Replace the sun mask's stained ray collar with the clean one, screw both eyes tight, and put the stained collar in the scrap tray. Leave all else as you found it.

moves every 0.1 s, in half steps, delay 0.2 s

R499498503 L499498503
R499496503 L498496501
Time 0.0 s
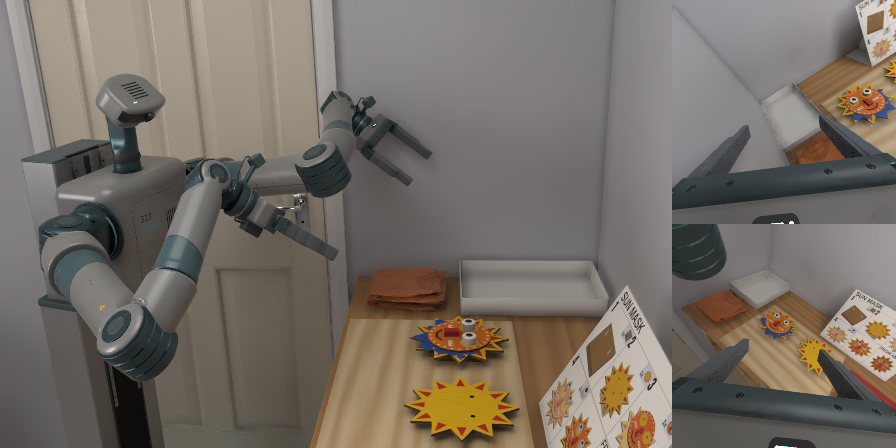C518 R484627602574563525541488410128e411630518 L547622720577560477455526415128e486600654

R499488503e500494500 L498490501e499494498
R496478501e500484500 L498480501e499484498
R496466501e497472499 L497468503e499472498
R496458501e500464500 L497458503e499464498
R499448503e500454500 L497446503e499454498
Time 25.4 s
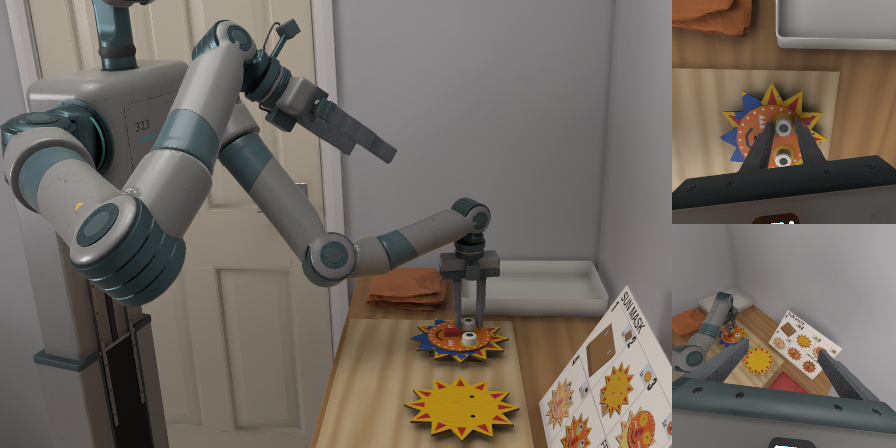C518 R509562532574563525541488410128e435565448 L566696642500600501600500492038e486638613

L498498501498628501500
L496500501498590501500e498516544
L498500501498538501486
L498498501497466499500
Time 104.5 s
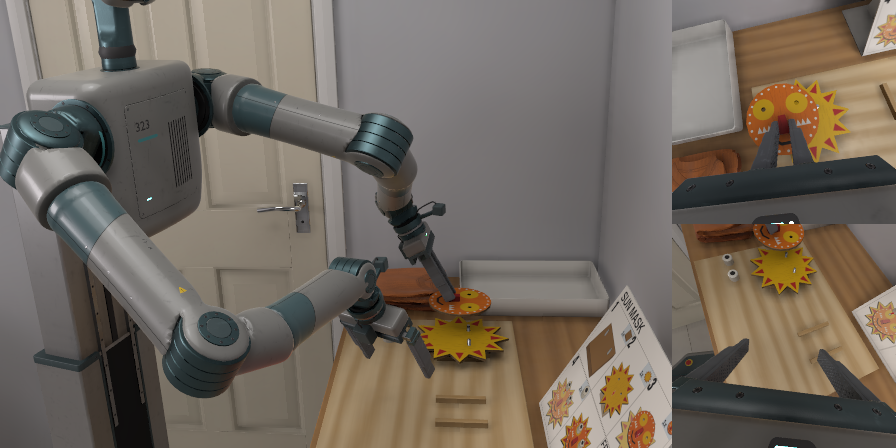C518 R520678573532586540579500438128e447615480 L556681646546588491479501402019e514572588

L490532463
L493532481
L495534491
L499526498
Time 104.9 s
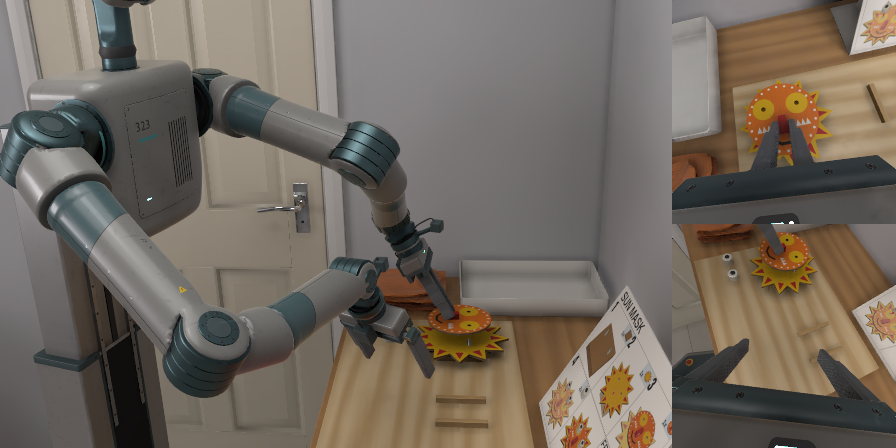C518 R520678573531586540579500439128e447615479 L554686636547588490479501402019e507574579

L498516501
hold
hold
hold
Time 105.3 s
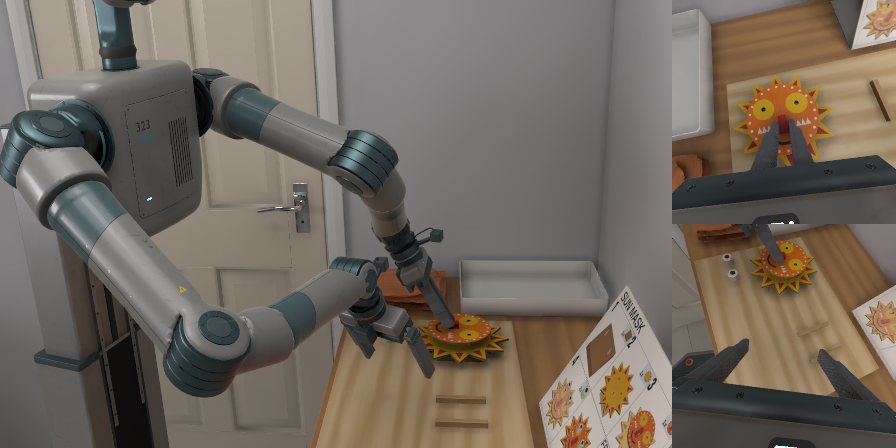C518 R520678573531586540579500438128e447615479 L554691636547588490479500402019e506578579

hold
L500500500
L500502500
L498504501
L498506501
L498506501
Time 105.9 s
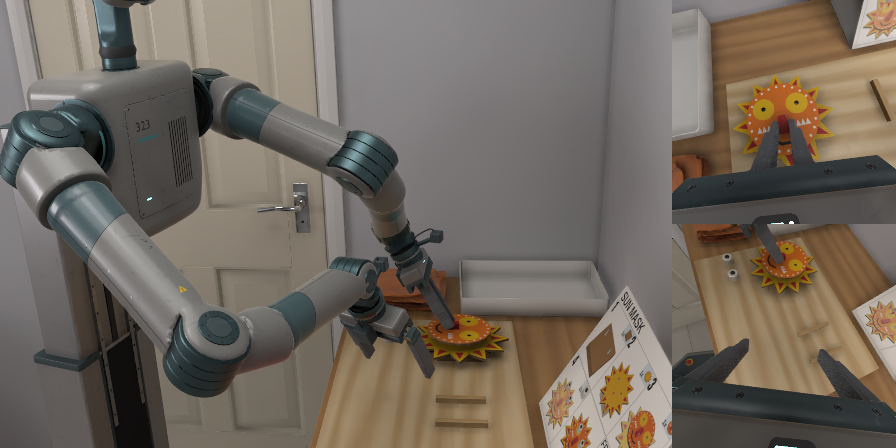C518 R520678573531586540579500439128e447615479 L554691635547588490479500402019e506578579

hold
hold
hold
L498504501
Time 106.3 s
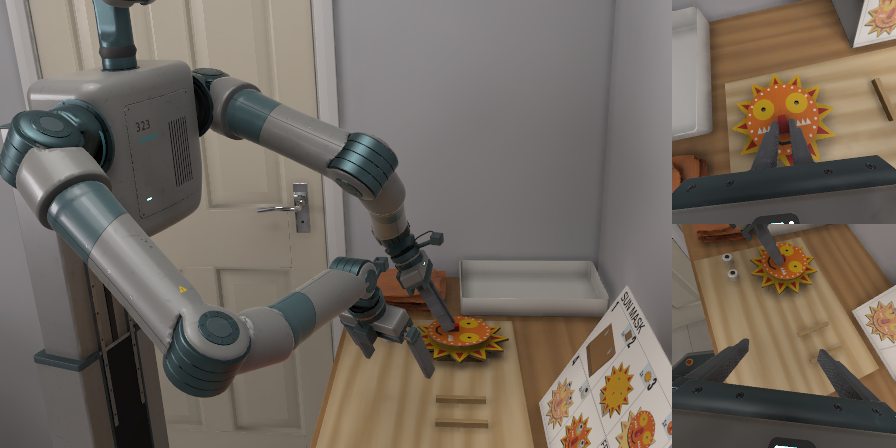C518 R520678573531586540579500439128e447615479 L554693635547588490479500402019e506579579

L498510501
L498514501
L498514501
hold
hold
